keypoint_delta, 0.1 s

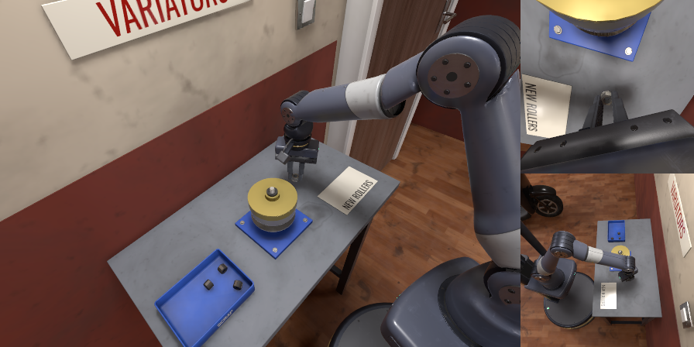R 68 580 565, -1 100 1, -98 -1 22, 18. Camera 631, -4 71 70, 100 6 0

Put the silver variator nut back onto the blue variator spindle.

R492445485483500508517500490
